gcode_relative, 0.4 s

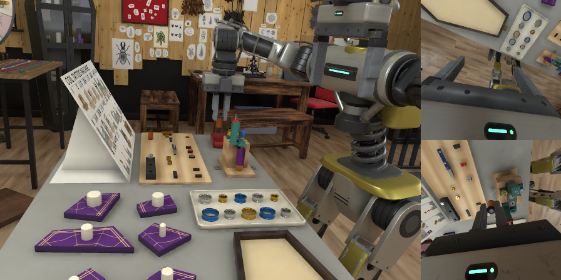R 356 -173 157, 1 0 -100, -98 18 -1, 17. L 328 252 319, 0 0 -100, 0 -100 0, 110. Base. Camera 728 706 383, -35 -89 -30, -94 35 7

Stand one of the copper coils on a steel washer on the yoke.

T1 G91 G1 X-40.9 Y29.5 Z40.7 A0.0 B0.0 C0.0 S0.0
